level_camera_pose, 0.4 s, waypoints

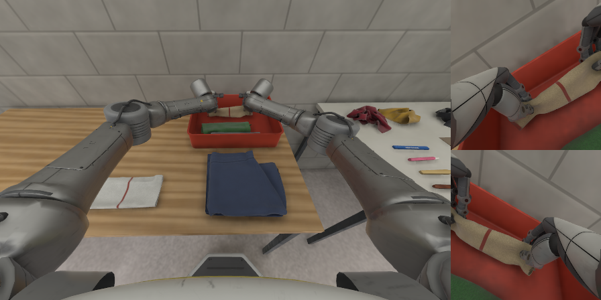R 116 508 762, -14 98 13, 0 -13 99, 0, tips 18 48 131, 26 63 136, 5 63 136, -11 56 131. L -60 508 766, 14 98 13, -3 13 -99, 1, tips 16 -36 135, 25 -52 135, 9 -53 136, -11 -51 132. Base. Head 0 49. Camera 566, 0 75 66, 100 0 0
R529627441486598513500487599000t500500500i500500500m500500500r500500500 L485627441514598513497513401001t500500500i500500500m500500500r500500500 B500500500 E500500

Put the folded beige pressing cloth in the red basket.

R529629437486599508499492600000t502524488i496478491m500487494r500499499 L485629438514599508497508400000t505463483i494520490m496512493r500499500
